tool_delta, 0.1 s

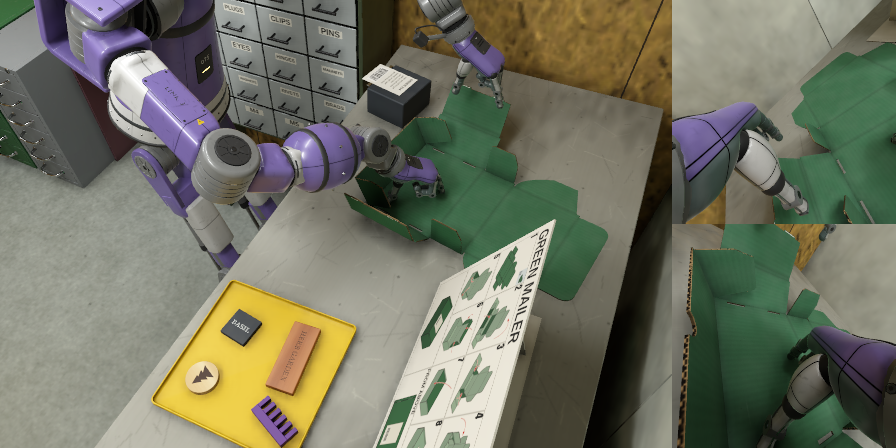R 132 904 816, 4 100 1, 98 -5 21, 79, tips 15 -20 118, 15 105 124, 6 44 74, -10 40 66. L 265 748 953, 7 99 9, -84 1 54, 57, tips 15 3 126, 15 -96 126, 6 -43 74, -10 -40 65. Base. Camera 914, -4 77 63, 100 5 0

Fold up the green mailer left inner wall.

R499492521505500501485t503504503i501487503m500500499r500500500 L505490504504497518497t500497501i500505501m500500499r500500499 B500500500
